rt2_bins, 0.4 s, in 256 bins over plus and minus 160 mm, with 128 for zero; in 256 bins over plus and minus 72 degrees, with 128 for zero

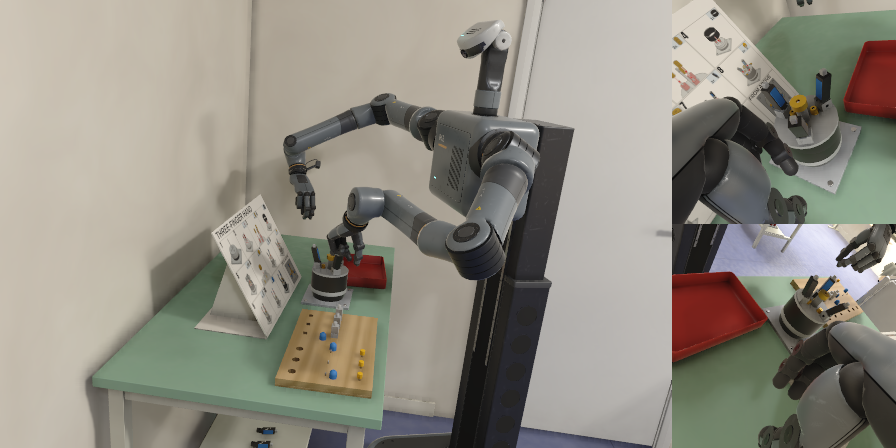R 428 -478 170, -1 0 -100, -18 98 0, 36, tips 17 20 123, 26 73 125, 6 73 124, -13 40 66. L 365 -14 177, -26 -9 -96, -55 83 7, 10, tips 17 -26 123, 25 -60 124, 6 -44 74, -13 -40 66. Base. Camera 692 1313 679, -20 -94 -29, -98 18 8

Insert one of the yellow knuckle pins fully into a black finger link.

0 128 128 128 128 128 128 160 128 128 128 128 128 128 128 128 128 128 128 128 133 199 94 124 143 124 225 128 127 128 128 127 128 128 128 128 128 128 128 128 128 128
